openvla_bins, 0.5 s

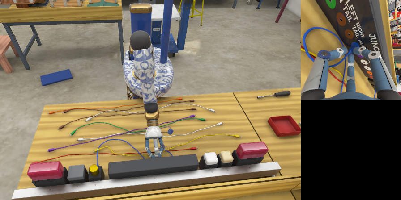R 26 279 996, 9 98 -15, -79 -2 -61, 14, tips 0 -19 147, 13 8 147, -9 5 147. Base. Camera 962, 2 -70 -72

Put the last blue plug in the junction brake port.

129 133 120 128 128 128 0 128 135 126 121 124 125 133 125 125 128 128 128
